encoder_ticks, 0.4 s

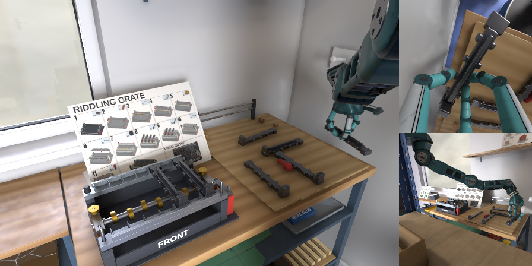R joints 30 54 34 -35 -65 -118, 573 -346 83, 0 0 -100, -13 99 0, 25, tips 0 -31 154, 13 8 149, -13 8 149. Torso joints 701. Base. Camera -205 324 562, 87 -15 -46, -18 -98 -1
2385,2657,2433,1655,1310,703,25,0,-31,154,13,8,149,-13,8,149,701,0,0,2048

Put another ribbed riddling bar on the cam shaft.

2374,2649,2460,1660,1287,716,10,0,3,137,-6,-8,134,5,-8,135,701,0,0,2048
